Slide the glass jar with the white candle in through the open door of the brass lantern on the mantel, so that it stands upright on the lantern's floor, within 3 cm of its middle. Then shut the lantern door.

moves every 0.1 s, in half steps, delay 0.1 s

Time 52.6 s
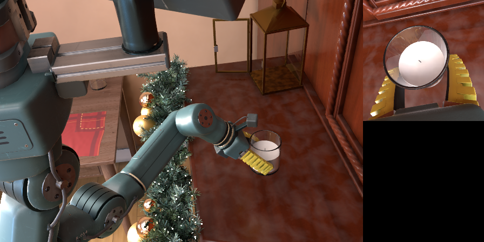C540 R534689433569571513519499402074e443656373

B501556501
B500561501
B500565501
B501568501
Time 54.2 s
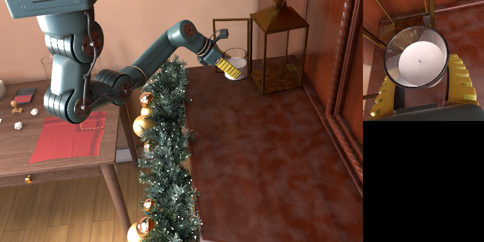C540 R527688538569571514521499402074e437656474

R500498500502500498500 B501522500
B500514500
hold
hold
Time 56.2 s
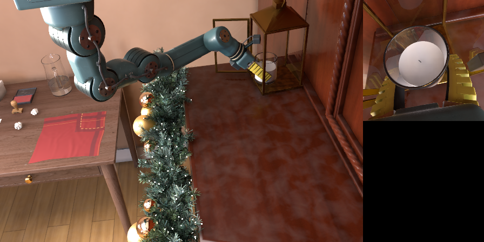C540 R556703550569571514519500402074e455655499

R532502510
R520504506
R509506502500500500510
R500504500500500500507
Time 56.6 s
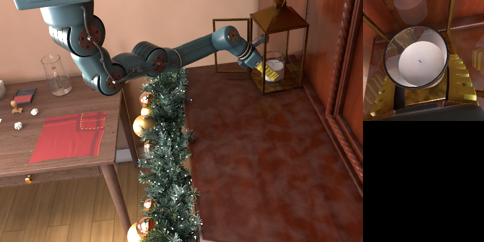C540 R562705552569571514519500402076e461653503

hold
R498504498
hold
hold
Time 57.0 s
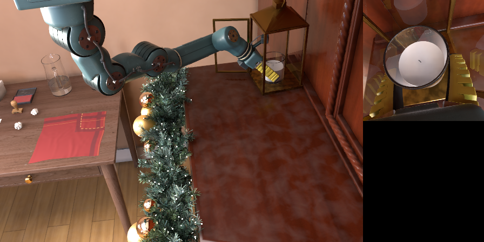C540 R562705552569571514519500402082e461653503

hold
hold
R483500495
R466496490500500498497
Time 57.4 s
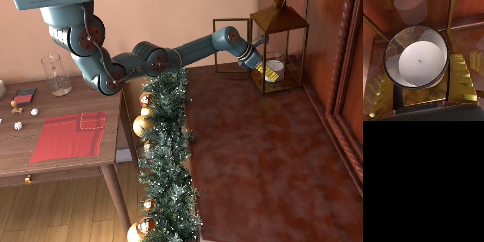C540 R561704551569571514519500402082e460653502

R452494485500500498497
R450488485500500500489
R444476484
R438462486500500500474
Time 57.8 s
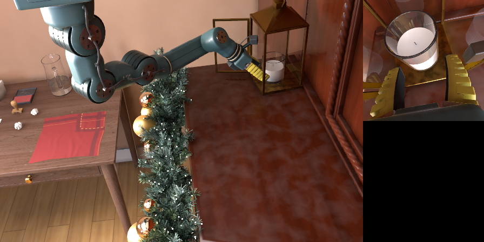C540 R550701548570570514519500402071e451657496

R428450487
R419444493498500500467
R412448509500504498500
R407456526499506496478
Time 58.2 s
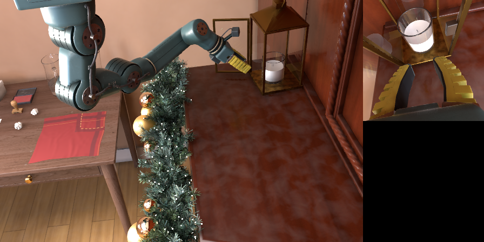C540 R533690547570570514519500402033e439657488

R405464537499508496500
R406466541501510496481
R407468547501510496500
R415470555499512496487
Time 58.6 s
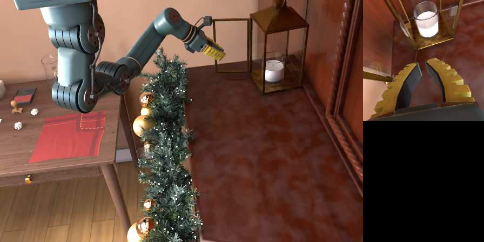C540 R513682556574567509512500401007e433656488

R439474575499516494500
R467480592501522494500
R498486596501524494500
R521492588501522494500
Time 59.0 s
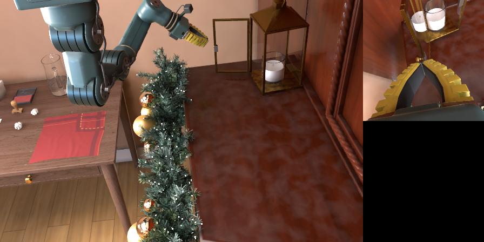C540 R504678571577564500500500400000e433654500

R542494559501516496500
R559496529502512498500
R563500508500506498500
R553500500500502500500
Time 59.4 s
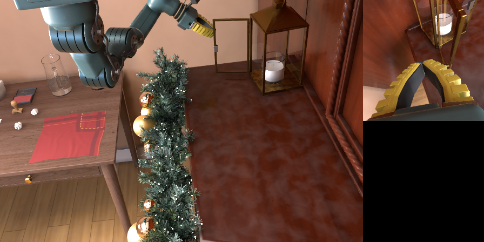C540 R514677582579561490487500401000e439646519

R532502496
hold
R500502498500500500500
hold
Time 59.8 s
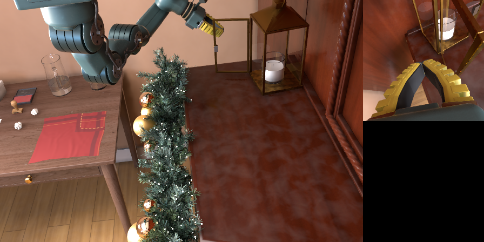C540 R520677581578561489487500401000e443644521

hold
R497500484
R491500463500498500500
R486500438500494500500
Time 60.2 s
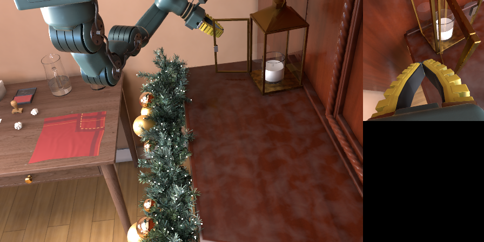C540 R519677579578561490487500401000e442645520

R487500423500490500500
R495500413500488500500
R506500413500488500500
R520500415500488500500
